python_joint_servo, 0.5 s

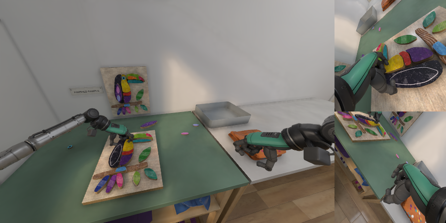R joints 59 92 -47 126 96 -55 -6, 435 -270 949, 0 0 -100, 77 64 0, 23, tips 17 21 107, 16 73 107, 6 43 74, -10 41 66, -21 39 59. L joints 77 49 -70 66 107 -66 -59, 606 265 837, -1 0 -100, -39 92 1, 31, tips 15 -15 108, 16 -79 108, 6 -43 74, -10 -40 65, -21 -40 58. Torso joints 212. Base. Camera 168 4 1288, 87 4 -48, 4 -100 -1
right.servo_j([1.023, 1.599, -0.813, 2.204, 1.680, -0.955, -0.105])
right.gripper.move(0.023)
right.move_thumb(0.017, 0.021, 0.107)
right.move_index(0.016, 0.073, 0.107)
right.move_middle(0.006, 0.043, 0.074)
right.move_ring(-0.010, 0.041, 0.066)
right.move_little(-0.021, 0.039, 0.059)
left.servo_j([1.346, 0.858, -1.214, 1.160, 1.860, -1.154, -1.034])
left.gripper.move(0.031)
left.move_thumb(0.015, -0.015, 0.108)
left.move_index(0.016, -0.079, 0.108)
left.move_middle(0.006, -0.043, 0.074)
left.move_ring(-0.010, -0.040, 0.065)
left.move_little(-0.021, -0.040, 0.058)
torso.move(0.212)
base.move(0.000, 0.000, 0.000)

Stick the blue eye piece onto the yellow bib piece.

right.servo_j([1.023, 1.598, -0.813, 2.204, 1.679, -0.956, -0.104])
right.move_thumb(0.017, 0.020, 0.107)
right.move_ring(-0.010, 0.041, 0.065)
left.servo_j([1.326, 0.858, -1.210, 1.151, 1.863, -1.145, -1.055])
left.gripper.move(0.032)
left.move_little(-0.022, -0.039, 0.060)
